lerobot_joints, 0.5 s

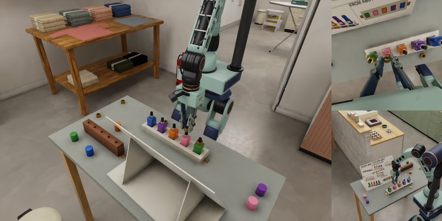R joints -42 25 -20 121 15 36 10, 402 169 132, 0 0 -100, 1 -100 0, 23. Torso joints 409. Base. Camera 994 540 701, -63 -52 -58, -65 76 2
{"j1.pos": -41.6, "j2.pos": 25.5, "j3.pos": -20.3, "j4.pos": 120.7, "j5.pos": 15.2, "j6.pos": 36.2, "j7.pos": 10.2, "grip.pos": 17, "t1.pos": 409.4, "forward.pos": 0.0, "left.pos": 0.0, "turn_left.pos": 0.0}

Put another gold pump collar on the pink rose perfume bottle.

{"j1.pos": -41.3, "j2.pos": 26.1, "j3.pos": -19.9, "j4.pos": 120.9, "j5.pos": 15.6, "j6.pos": 35.3, "j7.pos": 9.9, "grip.pos": 9, "t1.pos": 409.4, "forward.pos": 0.0, "left.pos": 0.0, "turn_left.pos": 0.0}
